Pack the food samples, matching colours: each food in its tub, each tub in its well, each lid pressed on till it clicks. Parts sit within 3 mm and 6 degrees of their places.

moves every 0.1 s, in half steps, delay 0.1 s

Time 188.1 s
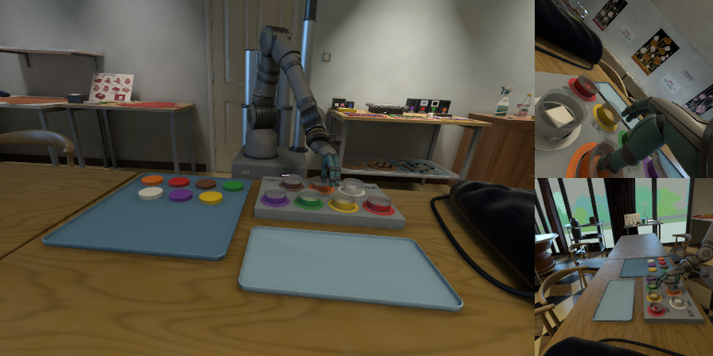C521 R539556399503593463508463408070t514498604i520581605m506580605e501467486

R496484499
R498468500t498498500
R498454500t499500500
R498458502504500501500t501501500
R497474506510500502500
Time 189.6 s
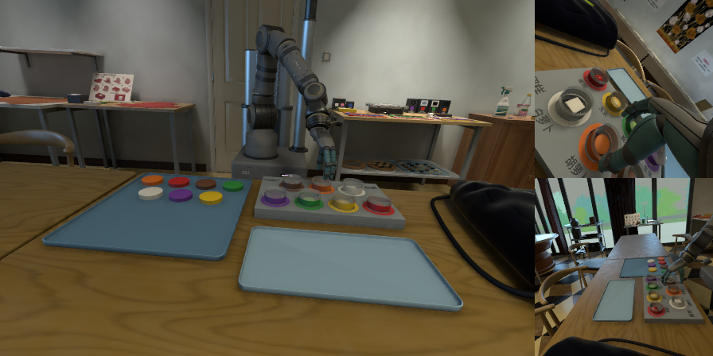C521 R537552408500600496509496400070t513498604i520581605m506580605e498465494

hold
hold
hold
R505494493498496500500
R513490482496494499500
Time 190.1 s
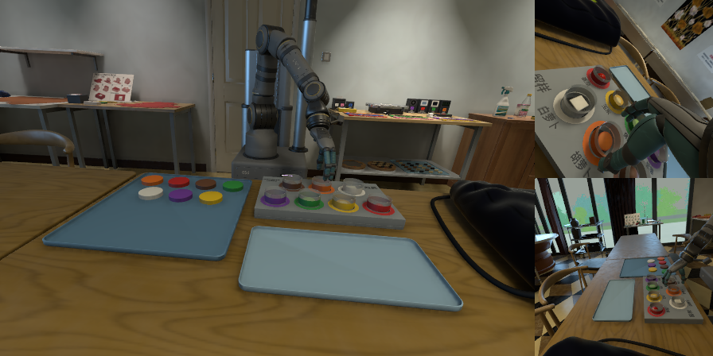C521 R537552409500600500509500400070t513498604i520581605m506580605e498465493

R533488463491486496500
R549490444485480493500
R566490427479474492500
R576490414475470491500
R586490408473468491500
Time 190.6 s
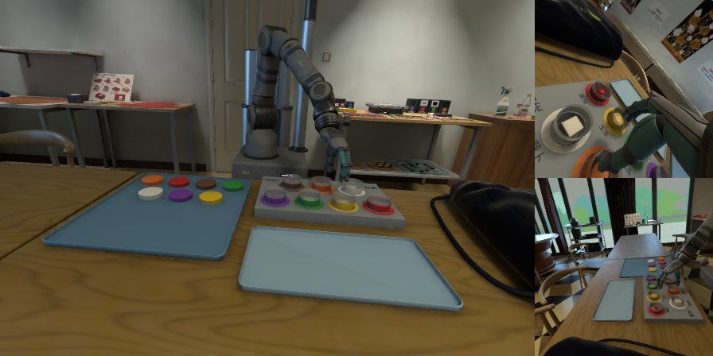C521 R545550400503600491520491402070t513498604i520581605m506580605e500466488

R586490404472468489500
R588490404472466489500
R584490405472466489500
R579490413475470491500e573544456
R568490425477474492500
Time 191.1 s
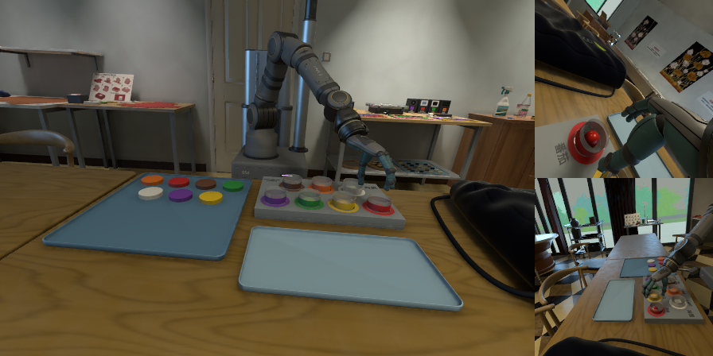C521 R562549381513596475539472412070t513498604i520581605m506580605e508472475

R551498444483480495500
R535504462489486496500
R518514477492492499500
R508522487
R501528494
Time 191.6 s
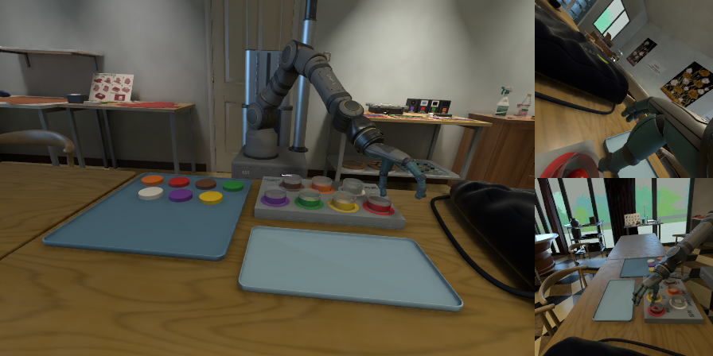C521 R571550371519593468547463420070t513498604i520581605m506580605e520479470

R498532498
R498526500
R498518500
R498510500
hold
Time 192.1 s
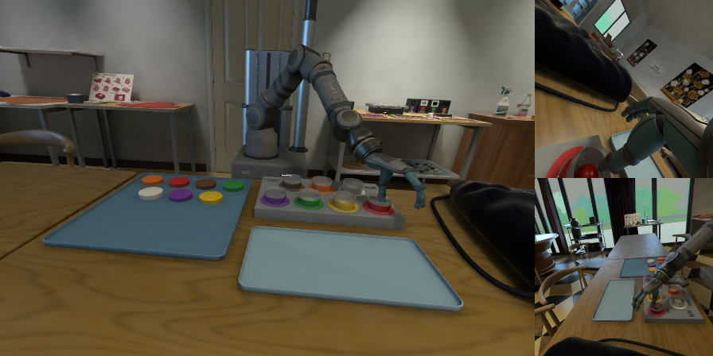C521 R571555371519593468548463420070t513498604i520581605m506580605e525483470

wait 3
R500500502
R499498506
R500498510
R498498510
hold
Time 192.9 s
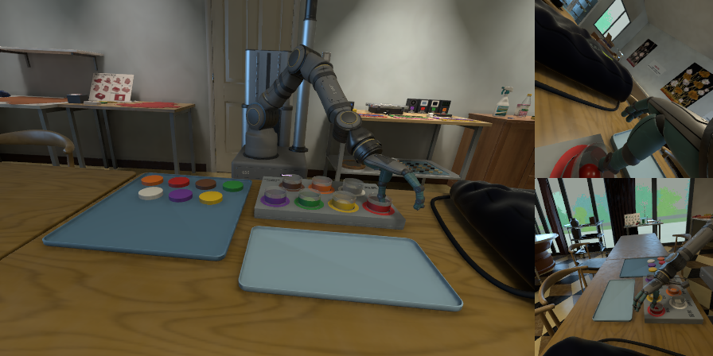C521 R571556372519593468548463420070t513498604i520581605m506580605e526483470

R497498504
R500490502
R500480502
R498468500
R498464502502500500500
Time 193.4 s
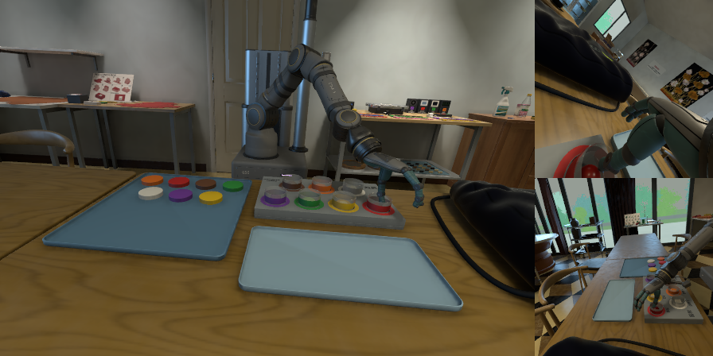C521 R571555373519593468548463420070t513498604i520581605m506580605e525482471

R495478507508500501500e453482488
R494484511509498504500e448484483
R494490513511498506500e472490495
R491492515515500509500e504496511
R489500518518500513500e532502524
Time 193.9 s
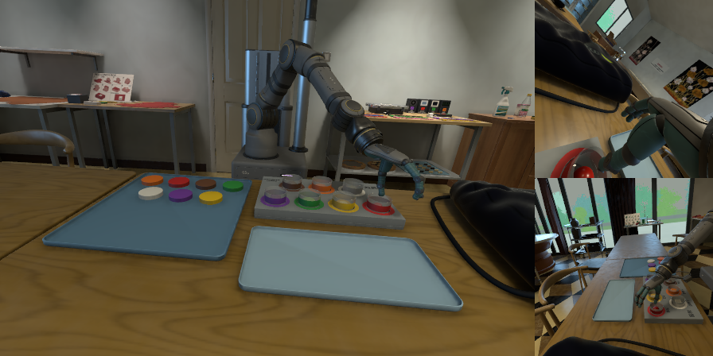C521 R571550374517594472549467419070t513498604i520581605m506580605e518478470

R484506523525502517500
R479510529531502520500
R478508531531502520500
R481506529529502519500
R484504523523502516500
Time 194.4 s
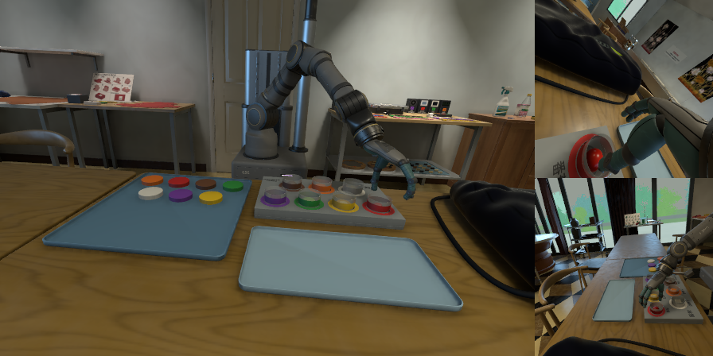C521 R568552379508599488551485415070t513498604i520581605m506580605e525480475

R489502518518502513500
R492502511
R495500505506500503500
hold
hold
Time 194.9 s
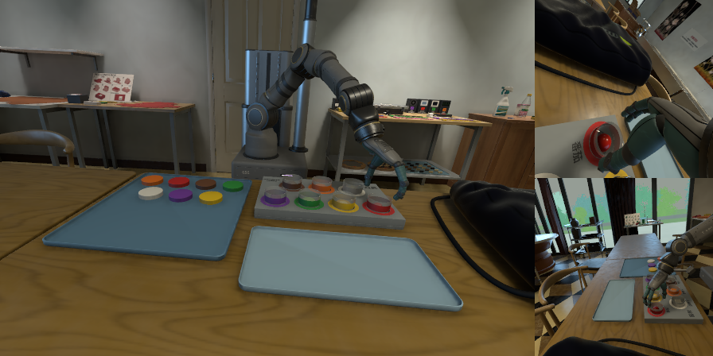C521 R566552383500600499551499414070t513498604i520581605m506580605e528481476

hold
R494490501t500496500i500503500m500504500
R485480505500504500500
R459478513500510500500e491482525
R431482522500516500500i500501500e483472538
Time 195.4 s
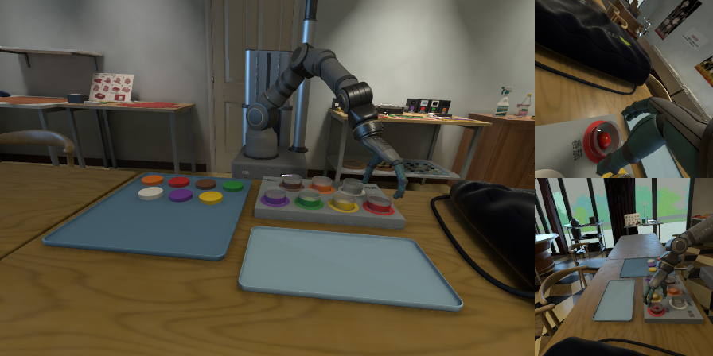C521 R565551384500600500550500414077t512494604i520584605m506584605e528481476

R403490533500522500500
R383494540500526500500e466458553
R372498544502530500500e465462557
R368500547502530500500e465466557
R366500547502532500500e468472555
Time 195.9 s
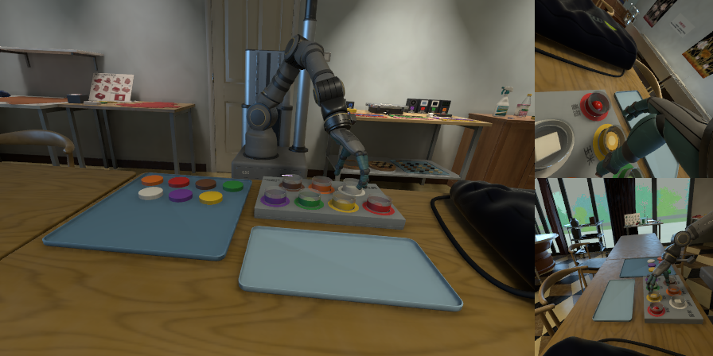C521 R546549391500600499536499407078t512494604i520584605m506584605e523474485

R364500547502532500500e472476554
R364500547502532500500e476482553
R364500547500532500500e475484548
R366500547500532500500e477486547
R365500549500532500500e484490542
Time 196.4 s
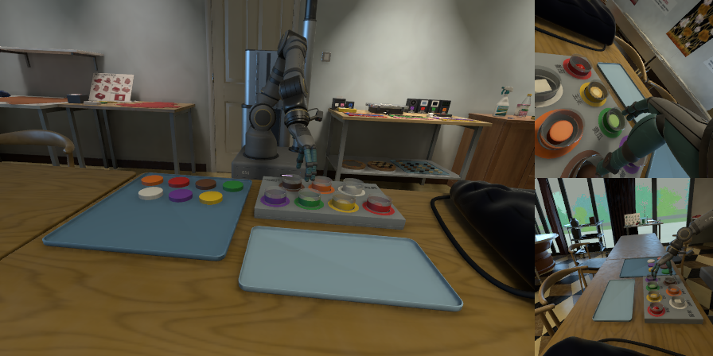C521 R520549400500600500516499401078t512494604i520584605m506584605e517469496

R366502547502532502500e491494537
R366502547502532502500
R366508547502530502500
R368516545500530500500
R376532543500528500500e470492497
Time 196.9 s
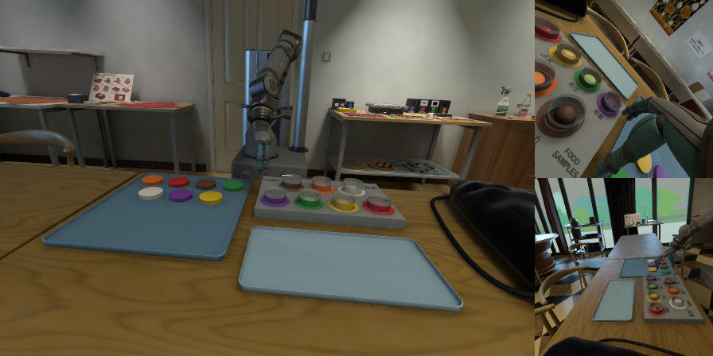C521 R494550410500600500495500400078t512494604i520584605m506584605e514468502

R392546537500526500500e453486488
R417558530500520502500e443486480
R442560520502514502500e440488473
R465552512e449492477
R482538507e461494481
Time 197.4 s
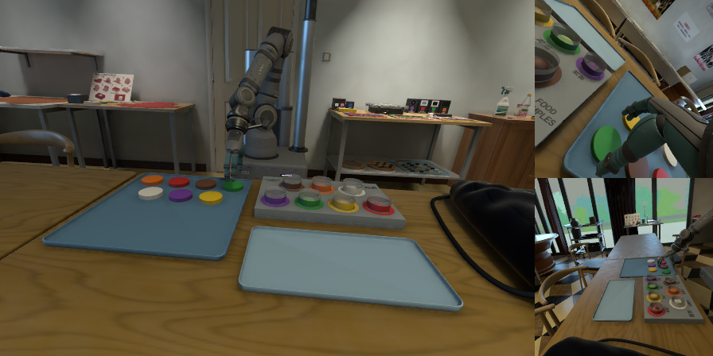C521 R477559417500600500481500402078t512494604i520584605m506584605e506465500

hold
hold
hold
hold
hold
R501512496t500503500i500497500m500498500
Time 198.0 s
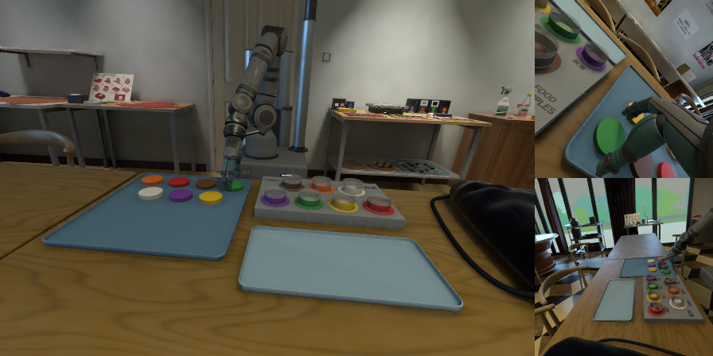C521 R475563417500600500480500402078t512494604i520584605m506584605e501465498

R501522494t500505500i500495500m500495500
R501526494i500495500
R501524496t500504500i500495500m500495500
Rt500504500i500495500m500495500
R498508500t500504500i500495500m500495500
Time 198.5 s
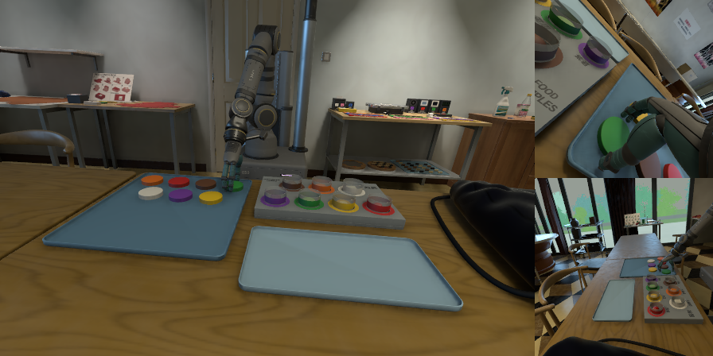C521 R476567417500600500480500402066t513500605i520578605m506579605e495464496

Rt500504500i500495500m500495500
Rt500504500i500495500m500495500
Rt500504500i500495500m500495500
Rt500501500i500495500m500495500
Ri500499500m500499500
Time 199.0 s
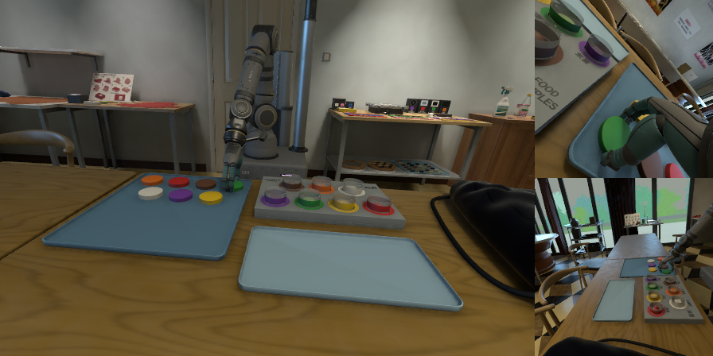C521 R475567417500600500480500402055t513504605i520571605m505572605e493464495

Rt500506500i500498500m500499499
Rt500511500i500498500m500498499
Ri500497500
Ri500495500m500496500
R500498500m500495500
R500490498498500500500t501508500i499495500
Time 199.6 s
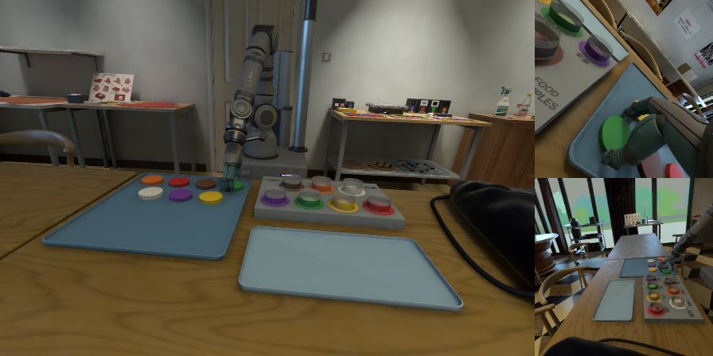C521 R475567417500600500480500402054t512505604i520571605m506572605e493464495

R500478498
R505456495498498500500
R516436491500496500500
R538422478500490500500
R563420465500484500500e591520523
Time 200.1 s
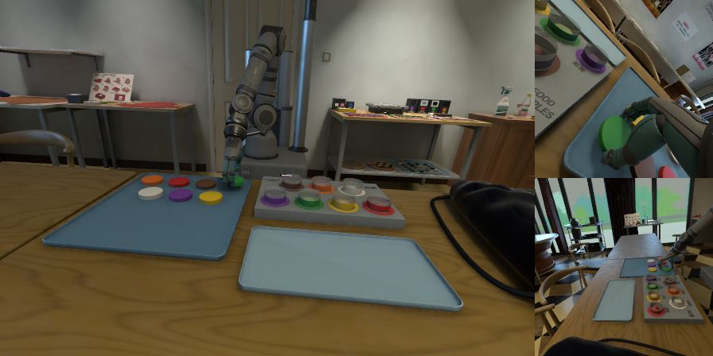C521 R476562416500600499481499402054t513505605i520571605m505571605e502465498

R586432450498476500500
R602450441496472499500
R611468437494470499500
R616482433494468499500e484496475
R618492432494468499500
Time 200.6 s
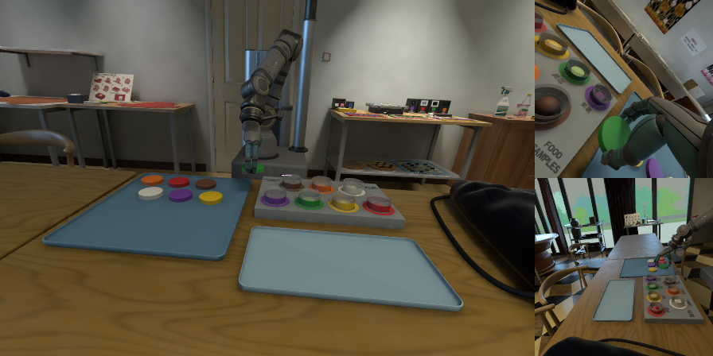C521 R492549407500600497495497400054t513505605i520571605m505571605e514468499

R618496430492468497500
R616496431492468497500
R609496436492470497500
R595500446494474499500
R577506457496478499500
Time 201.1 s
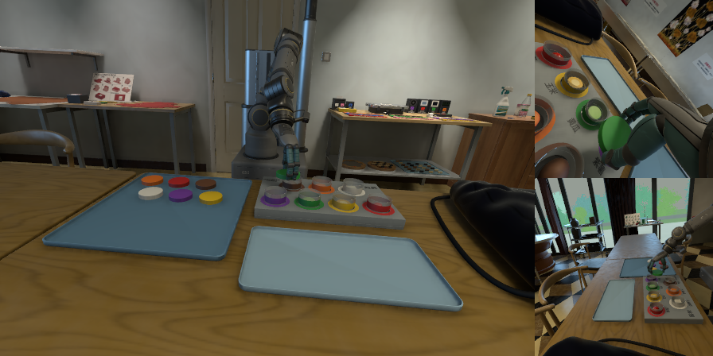C521 R514548393501600494516494402054t513505605i520571605m505571605e514468491

R552510471496484497500
R530512481
hold
hold
R500502498
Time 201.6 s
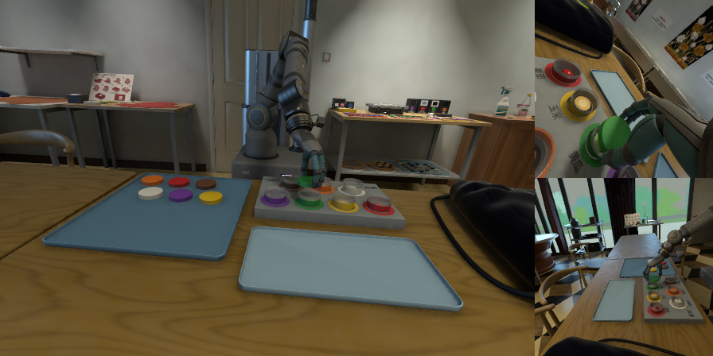C521 R525550387502600492526491404054t513505605i520571605m505571605e517471485

hold
hold
hold
R498514500500500502500
R498528498
R499532496
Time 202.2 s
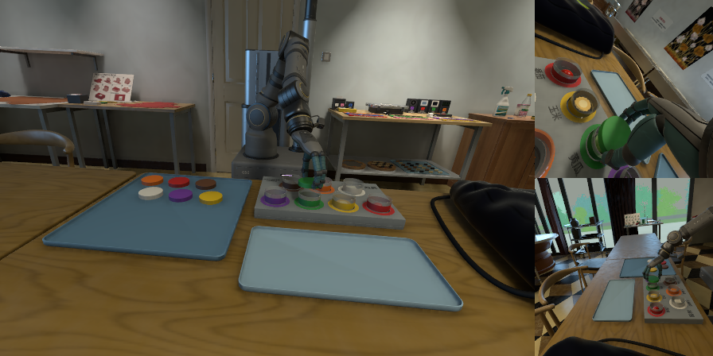C521 R525551387503600491526491404054t513505605i520571605m505571605e517471485

R497526495
R499516494
R501510494
R501506492504500501500
R501508494509500504500
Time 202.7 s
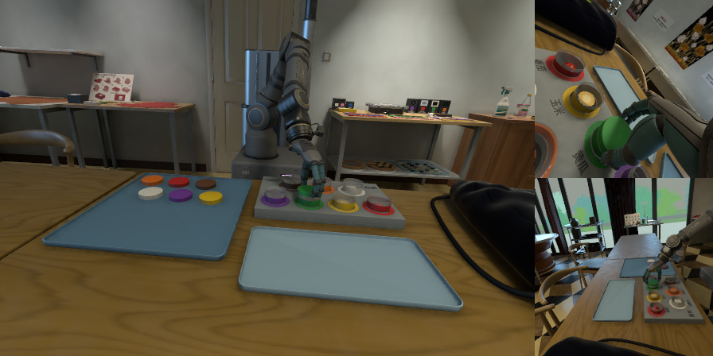C521 R525555386502600491526491404054t513505605i520571605m505571605e518473482

R499508496513500504500
R498508500513500504500
R496506501509500504500
Rt499509500
hold
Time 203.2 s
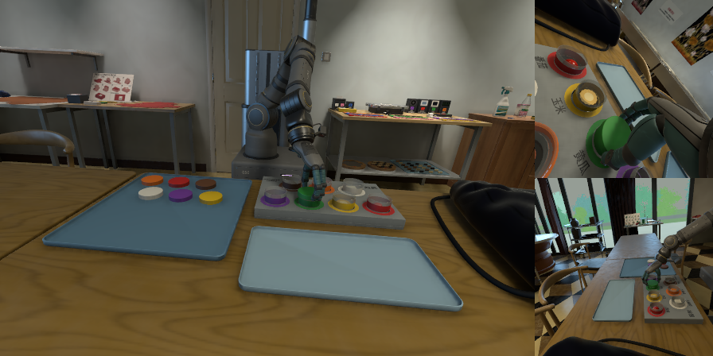C521 R525557385500600498526499404054t513505604i520571605m505571605e523475480

R498500500
hold
hold
R498500500500502500500t500507500i500497500m500497500
Rt500502500i500499500m500499500
R498500500500504500500t500499500i500501500m500501500
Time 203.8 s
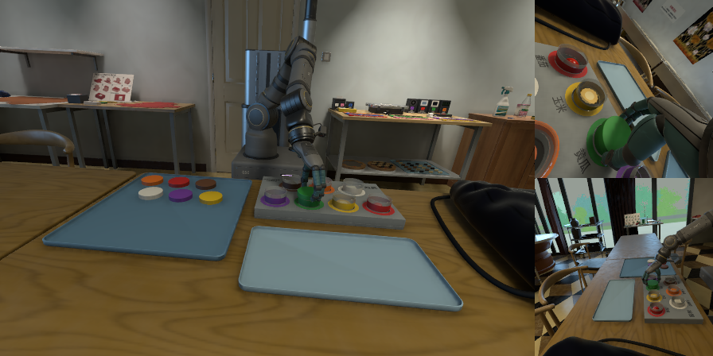C521 R525557386499600499526499404054t512505604i520571605m505571605e523476480

R498498500500504500500t500499500i500501500m500501500
R498488500500504500500t500498500i500502500m500502500
R492476501500504500500t500498500i500503500m500503500
R469464505500508498500t500494500i500507500m500507500
R441458510500514498500t500491500i500511500m500511500
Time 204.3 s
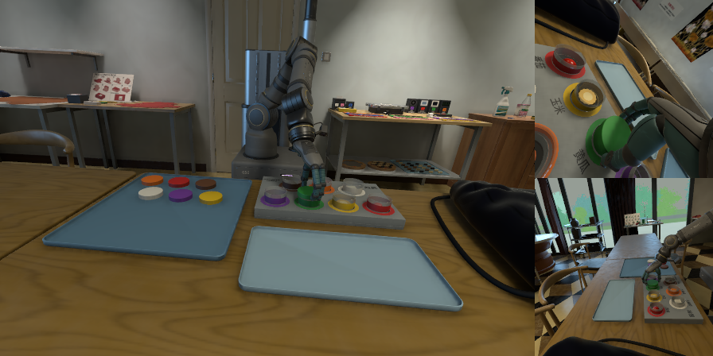C521 R525556386499600499524499403058t512502604i520573605m506573606e524476481

R408464514500522498500t500493500
R383476518500528500500t500497500e465478516
R368488521500532500500
R360496521502534500500
R360500523502534500500
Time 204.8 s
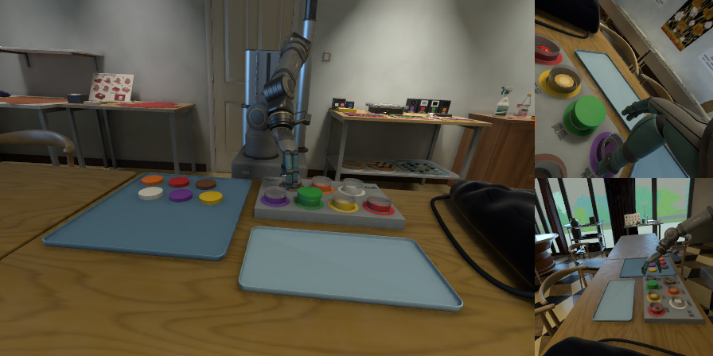C521 R508550388500600499510499401077t512494604i520584605m506584606e518472485

R358502523502534500500
R360508523500534500500e468492488
R360516523500532500500e465494479
R370532521500530500500e465498471
R385544518500528500500e466504461
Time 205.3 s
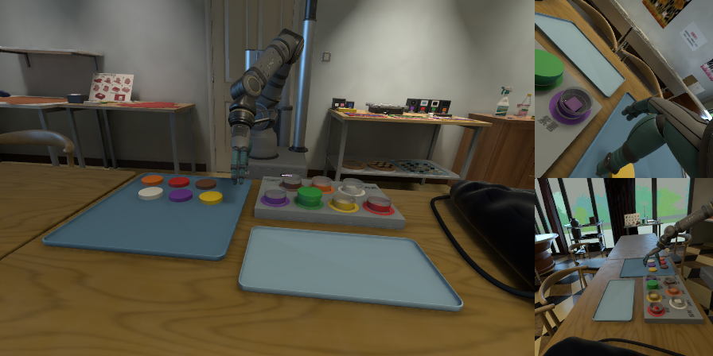C521 R481551394500600500487500401077t512494604i520584605m506584606e512470483

R412554515500522500500
R437558511500516500500
R464550506
R481538503
hold
